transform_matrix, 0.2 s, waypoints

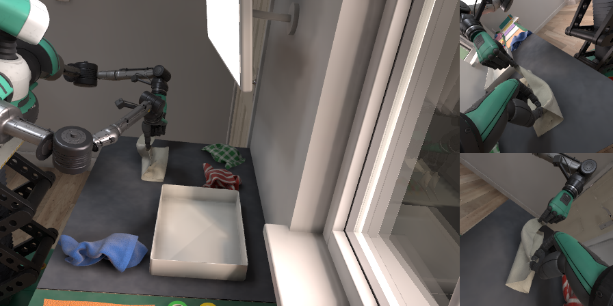R 494 87 119, -2 1 -100, 4 100 1, 0, tips 15 39 124, 17 53 125, 7 45 64, -11 43 57, -22 41 52. L 483 271 89, 0 0 -100, 7 100 0, 0, tips 16 -40 122, 17 -54 123, 6 -45 63, -10 -43 56, -22 -41 51. Base. Camera 621 -1323 808, 10 89 -44, 99 -5 13
right matrix: -0.999 0.045 -0.020 0.494 0.044 0.999 0.012 0.087 0.020 0.011 -1.000 0.119; gripper: 0.000; thumb: 0.015 0.039 0.124; index: 0.017 0.053 0.125; middle: 0.007 0.045 0.064; ring: -0.011 0.043 0.057; little: -0.022 0.041 0.052
left matrix: -0.997 0.073 0.003 0.483 0.073 0.997 -0.003 0.271 -0.003 -0.002 -1.000 0.089; gripper: 0.000; thumb: 0.016 -0.040 0.122; index: 0.017 -0.054 0.123; middle: 0.006 -0.045 0.063; ring: -0.010 -0.043 0.056; little: -0.022 -0.041 0.051
base: 0.000 0.000 0.000

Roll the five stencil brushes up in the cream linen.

right matrix: -0.999 0.042 -0.030 0.506 0.042 0.999 0.013 0.086 0.031 0.012 -0.999 0.120; thumb: 0.016 0.045 0.122; index: 0.018 0.046 0.123; middle: 0.007 0.045 0.063
left matrix: -0.999 0.038 -0.005 0.492 0.038 0.999 0.001 0.276 0.005 0.001 -1.000 0.094; thumb: 0.017 -0.051 0.118; index: 0.019 -0.044 0.119; little: -0.021 -0.041 0.051
